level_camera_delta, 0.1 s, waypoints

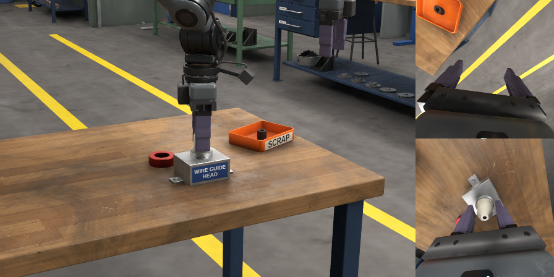R -12 414 1267, 0 100 0, 11 0 -99, 47. L 298 289 1597, 0 100 0, 46 0 89, 94. Base. Camera 491, 0 31 95, 100 0 0

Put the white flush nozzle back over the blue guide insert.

R500501500500499500504 L500500500 B500500500
